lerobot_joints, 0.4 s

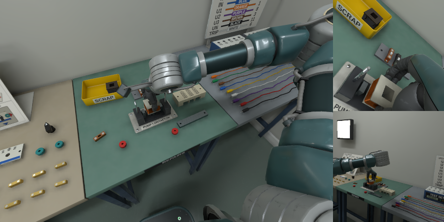R joints 113 48 -114 128 -119 66 -99, 482 -86 79, -2 0 -100, 99 12 -2, 42, tips 15 18 125, 24 74 125, 7 74 125, -10 43 56, -22 41 51. Torso joints 648. Base. Camera 125 -28 482, 59 -20 -78, -32 -95 0
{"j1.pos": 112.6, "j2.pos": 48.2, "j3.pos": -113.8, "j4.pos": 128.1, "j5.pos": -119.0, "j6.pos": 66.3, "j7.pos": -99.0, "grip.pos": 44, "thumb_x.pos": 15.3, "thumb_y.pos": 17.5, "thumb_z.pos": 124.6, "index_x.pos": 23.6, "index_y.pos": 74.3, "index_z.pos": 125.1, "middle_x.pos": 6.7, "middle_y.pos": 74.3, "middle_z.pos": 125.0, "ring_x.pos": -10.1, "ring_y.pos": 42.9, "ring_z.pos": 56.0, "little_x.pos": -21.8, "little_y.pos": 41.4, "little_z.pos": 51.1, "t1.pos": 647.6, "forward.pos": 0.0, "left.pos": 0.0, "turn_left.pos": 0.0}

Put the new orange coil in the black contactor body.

{"j1.pos": 112.0, "j2.pos": 48.0, "j3.pos": -114.0, "j4.pos": 128.0, "j5.pos": -119.9, "j6.pos": 66.1, "j7.pos": -98.7, "grip.pos": 28, "thumb_x.pos": 16.0, "thumb_y.pos": 37.7, "thumb_z.pos": 120.5, "index_x.pos": 22.5, "index_y.pos": 63.9, "index_z.pos": 123.2, "middle_x.pos": 6.3, "middle_y.pos": 64.0, "middle_z.pos": 122.1, "ring_x.pos": -10.2, "ring_y.pos": 43.2, "ring_z.pos": 55.8, "little_x.pos": -21.2, "little_y.pos": 40.5, "little_z.pos": 51.8, "t1.pos": 647.7, "forward.pos": -0.1, "left.pos": 0.1, "turn_left.pos": 0.0}
